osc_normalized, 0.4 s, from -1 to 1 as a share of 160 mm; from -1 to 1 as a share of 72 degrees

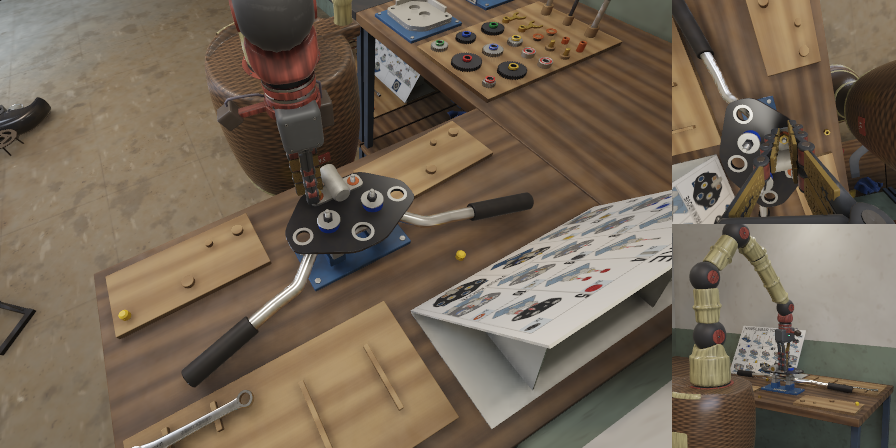R 436 -99 989, 0 0 -100, -99 17 0, 13. Camera 807 -197 1422, -54 20 -82, 43 90 -7

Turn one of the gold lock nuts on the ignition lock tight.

[0.004, 0.003, -0.005, -0.001, -0.002, 0.042, 0.58]
